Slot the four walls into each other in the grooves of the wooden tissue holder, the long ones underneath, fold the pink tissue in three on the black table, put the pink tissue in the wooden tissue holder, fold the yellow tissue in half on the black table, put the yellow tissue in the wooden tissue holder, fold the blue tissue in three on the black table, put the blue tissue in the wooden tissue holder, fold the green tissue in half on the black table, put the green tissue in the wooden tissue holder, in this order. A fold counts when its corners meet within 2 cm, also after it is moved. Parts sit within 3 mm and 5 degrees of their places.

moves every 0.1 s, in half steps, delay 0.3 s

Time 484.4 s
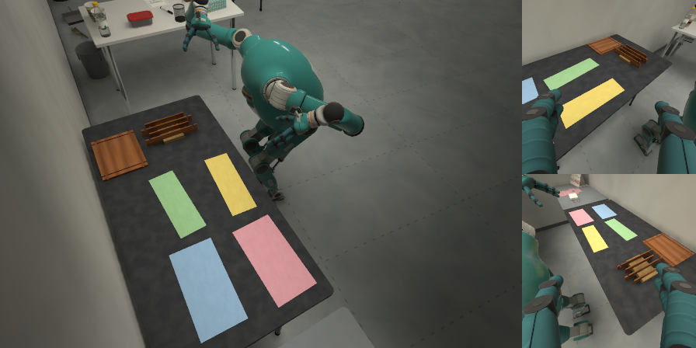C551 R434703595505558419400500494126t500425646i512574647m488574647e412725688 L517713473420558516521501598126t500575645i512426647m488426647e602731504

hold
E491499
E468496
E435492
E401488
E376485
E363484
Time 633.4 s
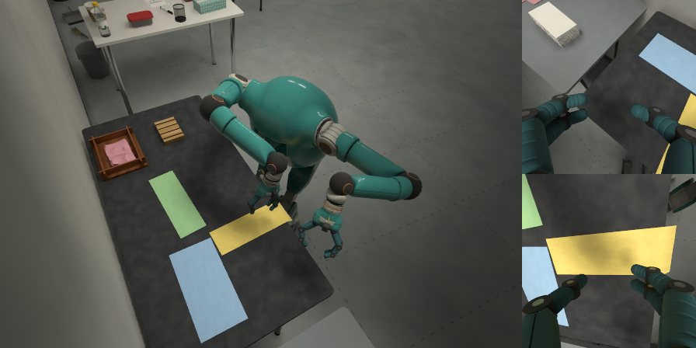C551 R506759416482598490585520548061t500461645i512539647m488539646e460685470 L548738364475582448409500543056t500537634i512464636m488464636e629717415

B492498524
B487495541
B482493554
B479492563
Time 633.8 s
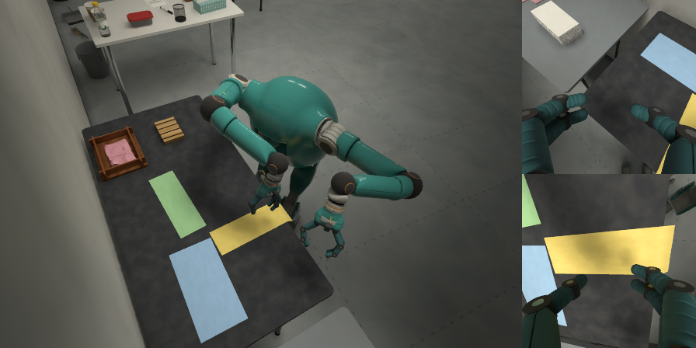C551 R509759416483598490584520551061t500461645i512539647m488539647e463685469 L553738365477582447408500540056t500537634i512464636m488464636e633717419

B478492568
B478492568
R500500500 B480492562
B483493552
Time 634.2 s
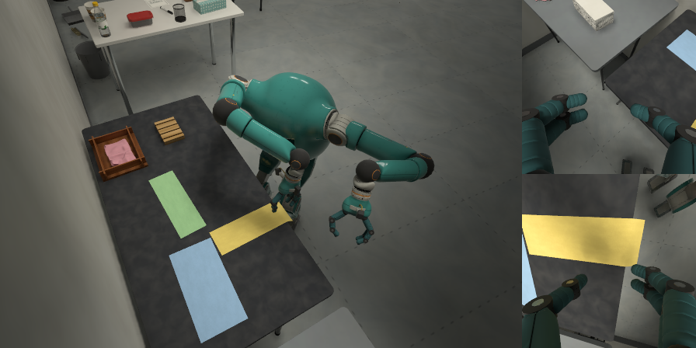C551 R532759422485598487573520565061t500461645i512539647m488539647e476685465 L584737380486582444403500523056t500537634i512464636m488464636e653717446

B488495539
B493497522
hold
hold
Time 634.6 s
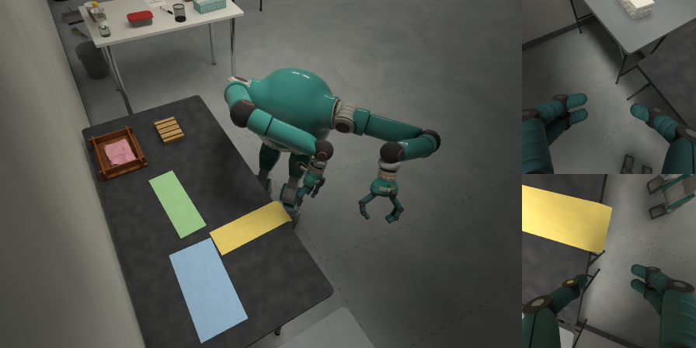C551 R551759430487598484562520576061t500461645i512539647m488539647e489685464 L609737397495582442400500507056t500537634i512464636m488464636e666718473

hold
hold
hold
hold
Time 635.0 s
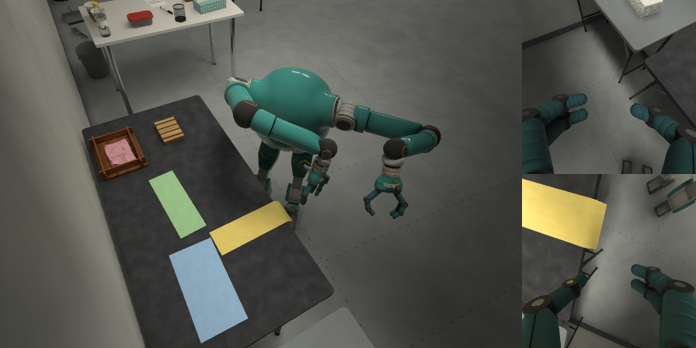C551 R552759430487598484561520577061t500461645i512539647m488539647e490685463 L610738398496582442400500506056t500537634i512464636m488464636e667717475

hold
R496506501496504504500
R489512503491510511500
R479520507485516519500
R472528508478522526500
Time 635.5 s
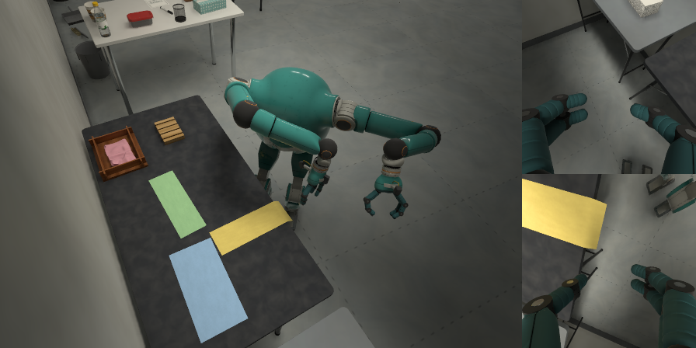C551 R552759430486598483562522576061t500461645i512539647m488539647e490685464 L610738398496582442400500506056t500537634i512464636m488464636e667717475

R464536509472528532500
R462538509471530536500
R463538508471528536500
R469534508474526530500
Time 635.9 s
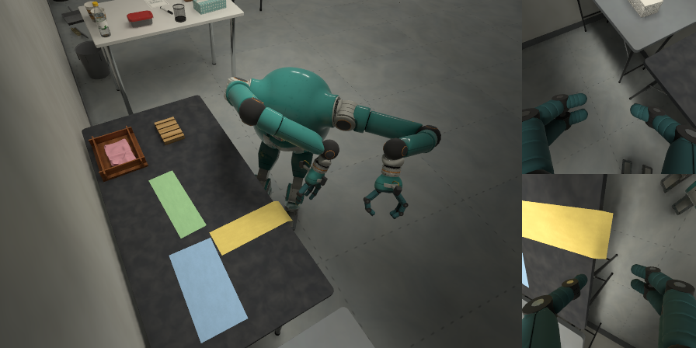C551 R545765432466590473566544561061t500461645i512539647m488539647e498683466 L610738398496582442400500506056t500537634i512464636m488464636e667717475

R477524505481520521500
R484516504488512514500
R490508501494506508500
hold
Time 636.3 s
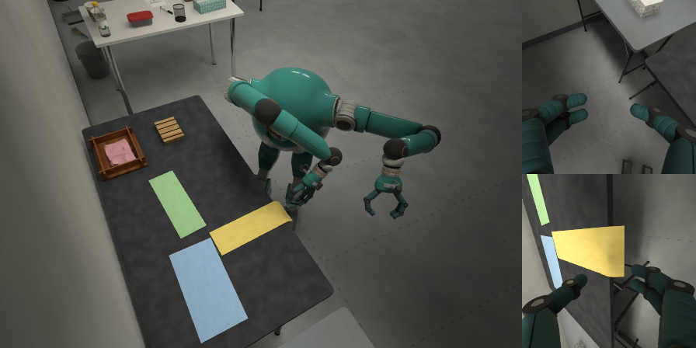C551 R538771433442574466563567538061t500461645i512539647m488539647e510687469 L611738398496582442400500506056t500537634i512464636m488464636e667717475

hold
hold
hold
hold
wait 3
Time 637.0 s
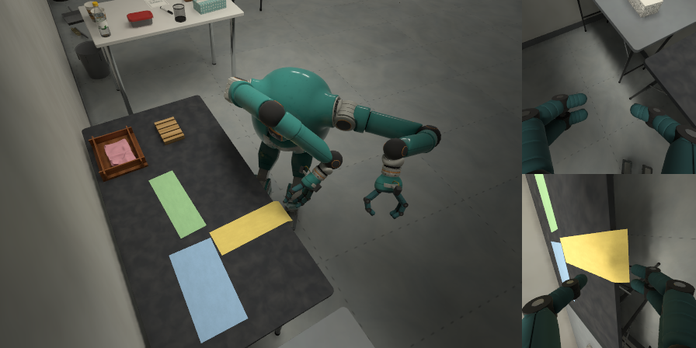C551 R537772433439571465562571535061t500461645i512539647m488539647e512688469 L611738398496582442400500506056t500537634i512464636m488464636e667717475

hold
R499500501
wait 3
R497516500497500506500t500503500i500498500m500498500
R494534503496500510500t500506500i500495500m500495500
R493548504493500513500t500502500i500498500m500498500
R490552504490500515500t500499500
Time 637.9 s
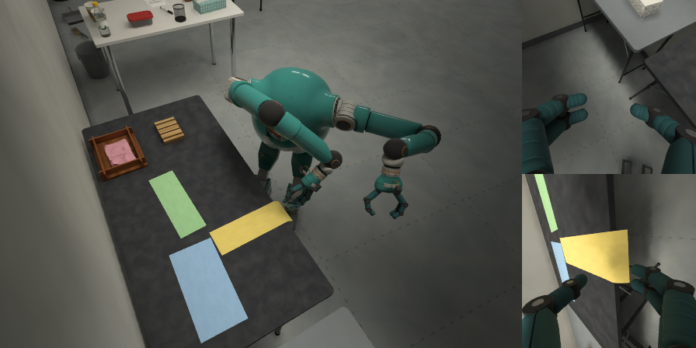C551 R536772433438570465561571535061t500461645i512539647m488539647e513689469 L610738398496582442400500506056t500537634i512464636m488464636e667717475

R486550502493500515500i500501500m500501500
R480542497493500513500t500498500i500501500m500501500
R472526488496500507500
R468510484
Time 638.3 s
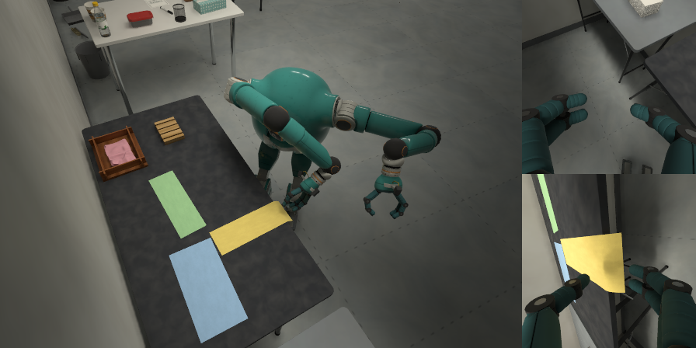C551 R534782434432562461554579530056t500463645i512536647m488536647e519698469 L611738398496582442400500506056t500537634i512464636m488464636e667717475

R466500482
R472498485
R485494490t500504500i500497500m500497500
R496490498501500499500t500503500
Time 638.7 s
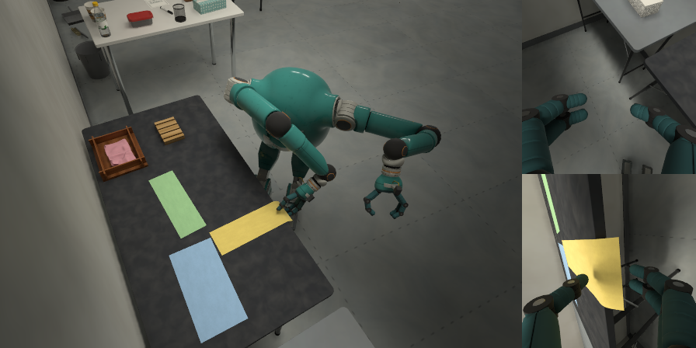C551 R528787432429558459550582528058t500462645i512537647m488537647e517700468 L610737398496582442400500506056t500537634i512464636m488464636e667717475

R503486503i500498500m500498500
R506486503500500497500t500507499i500494499m500494499
R508488503502500496500t500501500i500499500m500499500
R510488504t500505500i500496500m500496500
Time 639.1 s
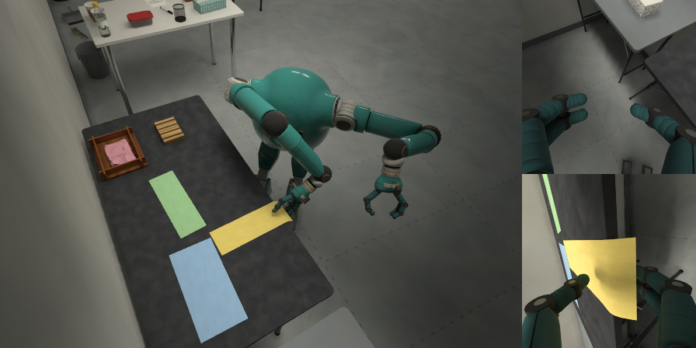C551 R526785430429558460551581529053t500464645i512535647m488535647e515698467 L611738398496582442400500506056t500537634i512464636m488464636e667717475

R508486506501500499500
R507486504501500499500t500504500i500495500m500495500
R506486503503500497500t500504500i500495500m500495500
R506488503t500504500i500495500m500495500
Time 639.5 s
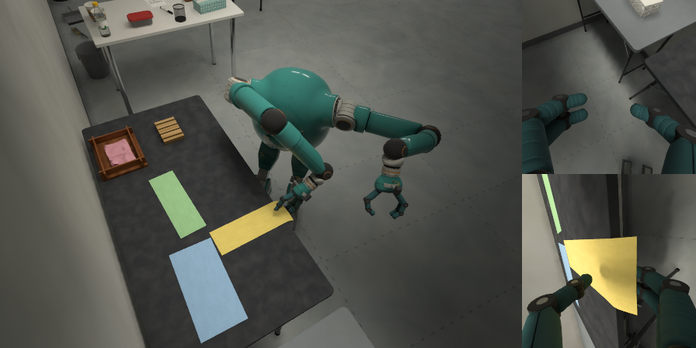C551 R527782431431560460552580530046t500469645i512532646m488532646e514695468 L610738398496582442400500506056t500537634i512464636m488464636e667717475

R506488503500500497500t500504500i500495500m500495500
R504488502502500496500t500504500i500496500m500496500
R500488500t500504500i500496500m500496500
R497492500501500499500t500504500i500496500m500496500
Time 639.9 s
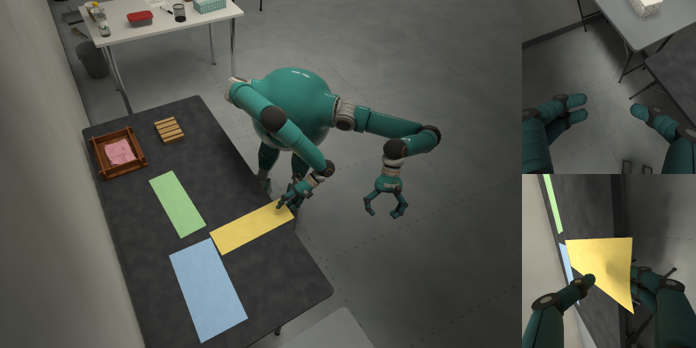C551 R529780432431562461553579531035t500473645i512526646m488526646e514693468 L610738398496582442400500506056t500537634i512464636m488464636e667717475

R496498498501500499500t500504500i500496500m500496500
R496502498502500496500t500504500i500496500m500496500
R496504498t500504500i500496500m500496500
R496502498501500499500t500504500i500496500m500496500
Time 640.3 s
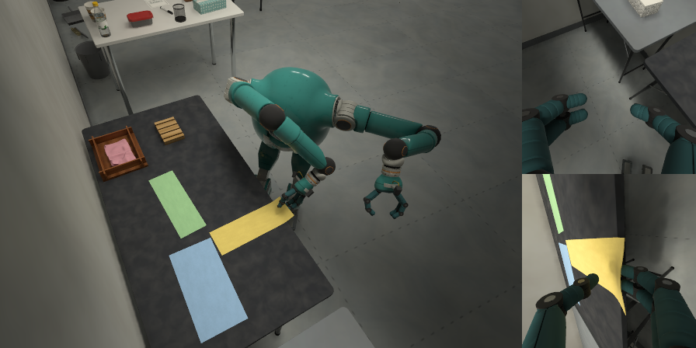C551 R529778432433563462555577531026t500478645i512521646m488521646e512691468 L610738398496582442400500506056t500537634i512464636m488464636e667717475

R497502497501500499500t500504500i500496500m500496500
R499502499502500496500t500504500i500496500m500496500
R500504500t500504500i500496500m500496500
R503502500501500499500t500504500i500496500m500496500
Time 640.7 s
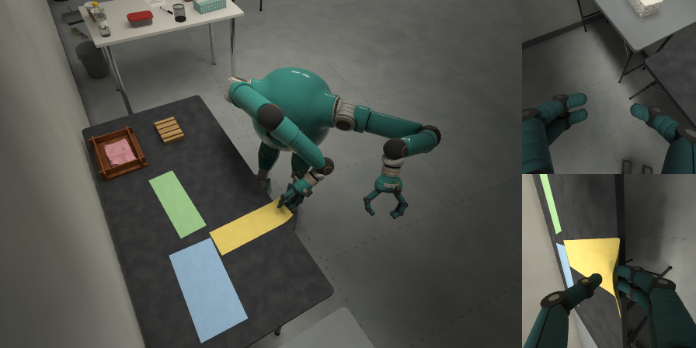C551 R528778431434565462556576532017t500483645i512517646m488517646e510691467 L611738398496582442400500506056t500537634i512464636m488464636e667717475

R503502500501500499500t500504500i500496500m500496500
Rt500504500i500496500m500496500
Rt500504500i500495500m500495500
Rt500504500i500495500m500495500
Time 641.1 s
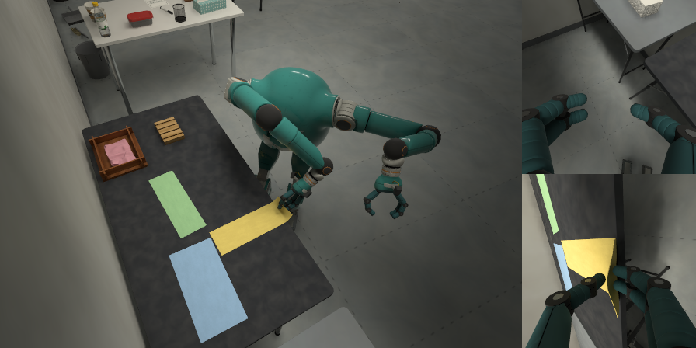C551 R528779431435567463558575533008t500488645i512512646m488512646e510691467 L610738398496582442400500506056t500537634i512464636m488464636e667717475

Rt500504500i500495500m500495500
Rt500504500i500495500m500495500
Rt500504500i500495500m500495500
Rt500505500i500494500m500494500
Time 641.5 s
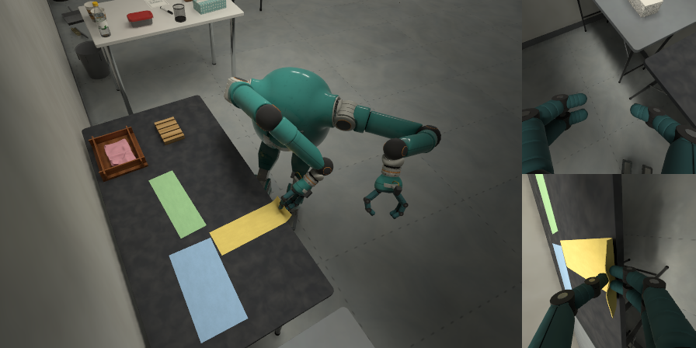C551 R528779431436567463558574533000t500492645i512507647m488507647e509691467 L611738398496582442400500506056t500537634i512464636m488464636e667717475

R506494503500502497500t500503499i500497499m500497499
R517480509504500490500t500509496i500492497m500492497
R531464518510500482500t500515493i500488494m500488494
R540450525513500476500t500516492i500487494m500487494
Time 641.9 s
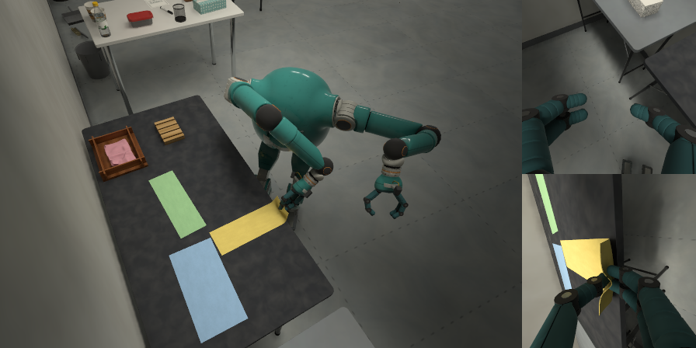C551 R528778431436567464559574533000t500493647i512505648m488505648e509691467 L611738398496582442400500506056t500537634i512464636m488464636e667717475

R545442527516498474500
R542440524518498469500
R529440516519500468500
R503440503519500468500
